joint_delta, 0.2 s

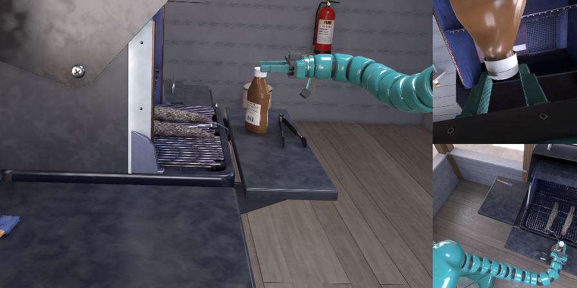R joints 74 19 4 9 90 -26 -86, 519 -802 211, 100 -3 -5, 3 100 -3, 39. Torso joints 774. Camera 775 859 543, -7 -94 -33, -100 6 6

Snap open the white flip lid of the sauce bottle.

R472499519515454497533490
